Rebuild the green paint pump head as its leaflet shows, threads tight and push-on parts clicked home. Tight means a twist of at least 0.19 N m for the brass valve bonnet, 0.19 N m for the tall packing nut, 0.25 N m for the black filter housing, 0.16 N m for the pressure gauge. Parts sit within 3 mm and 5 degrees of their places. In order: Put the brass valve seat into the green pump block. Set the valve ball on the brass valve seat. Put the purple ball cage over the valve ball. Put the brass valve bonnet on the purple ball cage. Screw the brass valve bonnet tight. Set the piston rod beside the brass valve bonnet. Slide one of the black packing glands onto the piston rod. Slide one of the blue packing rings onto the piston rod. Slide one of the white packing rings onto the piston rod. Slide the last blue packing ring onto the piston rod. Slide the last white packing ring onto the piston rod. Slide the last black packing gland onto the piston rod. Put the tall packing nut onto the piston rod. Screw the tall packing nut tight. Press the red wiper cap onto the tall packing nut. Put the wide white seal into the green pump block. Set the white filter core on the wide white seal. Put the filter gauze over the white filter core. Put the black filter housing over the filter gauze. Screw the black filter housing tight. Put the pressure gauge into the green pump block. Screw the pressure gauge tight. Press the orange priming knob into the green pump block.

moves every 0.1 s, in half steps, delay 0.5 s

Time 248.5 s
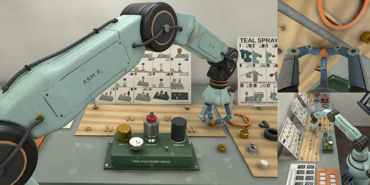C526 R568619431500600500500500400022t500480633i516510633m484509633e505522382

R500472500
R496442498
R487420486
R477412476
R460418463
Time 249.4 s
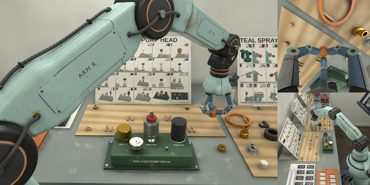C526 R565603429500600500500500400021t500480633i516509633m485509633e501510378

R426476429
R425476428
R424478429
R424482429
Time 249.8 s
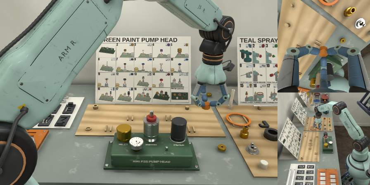C526 R552592415501600501500501400021t500480633i516509633m485509633e489491369

R426488429
R431512434
R442540444
R464554466
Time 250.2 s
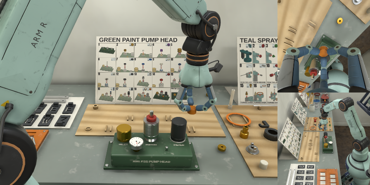C526 R538587402501600501500501400021t500480633i516509633m485509633e478480361

R485554486
R498534497
hold
R500500500
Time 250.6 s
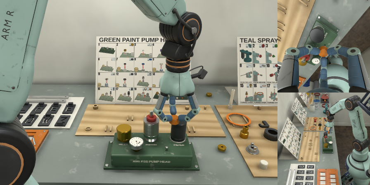C526 R521589385501600500500500400021t500480633i516509633m485509633e464470350

hold
hold
hold
hold
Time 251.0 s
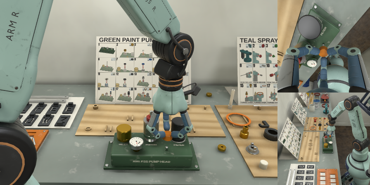C526 R520597383500600500500500400021t500480633i516509633m485509633e467472352

R500516500
R498534501
R498536501
R500530500
R500520500
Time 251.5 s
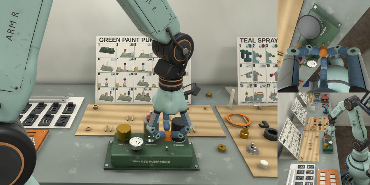C526 R520597383500600500500500400021t500480633i516509633m485509633e467472352

R499514498
R500514500
R500516500
R500514500
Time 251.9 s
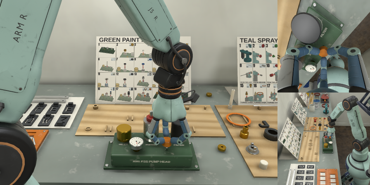C526 R520603383500600500500500400021t500480633i516509633m485509633e470474355

R500514500
R500512500
R500514500
R500516500
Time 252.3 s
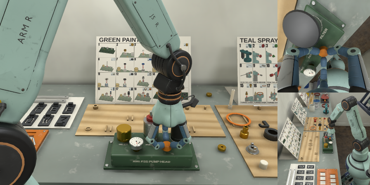C526 R520607383500600500500500400022t500480633i516509633m485509633e473476357

R500516500
hold
hold
R500510500
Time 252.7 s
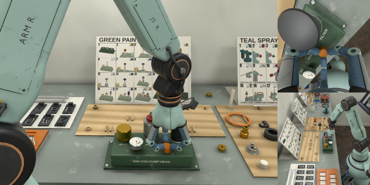C526 R520608383500600500500500400022t500480632i516509632m484509632e474476357

R500504500
R500498500
R500494500
hold
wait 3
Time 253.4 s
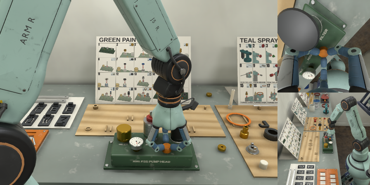C526 R520608383500600500500500400022t500480632i516509632m484509631e473476357

hold
R500494500t500505498i493496496m507496496
Rt500500499i499500500m501500500
R500494500t500498500i502501500m498501500
R500490500t500495499i504502499m496502499
R497472499t500492501i508505500m491505500
R497450499i507504500
R500428500
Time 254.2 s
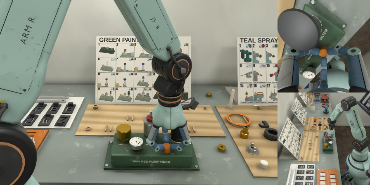C526 R520608383500600500500500400022t500480633i516509633m485509633e473476357

R500412500
R500404500
R500408500
R500424500
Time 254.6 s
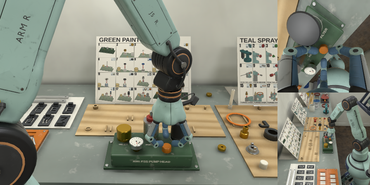C526 R519601383500600500500500400035t500473633i522513632m478513632e469473354

R500444500
R500470500
hold
hold
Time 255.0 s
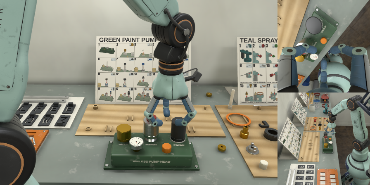C526 R519581383501600500500500400040t500472633i524514632m476514633e459468346

hold
hold
hold
hold
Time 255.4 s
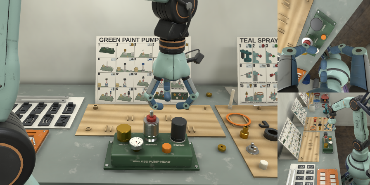C526 R519574383500600500500500400040t500472633i524514632m476514633e455467344

hold
hold
hold
hold
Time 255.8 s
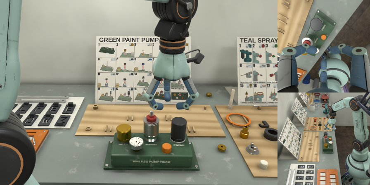C526 R519574383500600500500500400040t500472633i524514632m476514633e455467344

hold
hold
hold
hold
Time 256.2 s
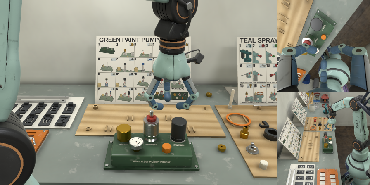C526 R519574383500600500500500400040t500472633i524514632m476514633e455467344

done
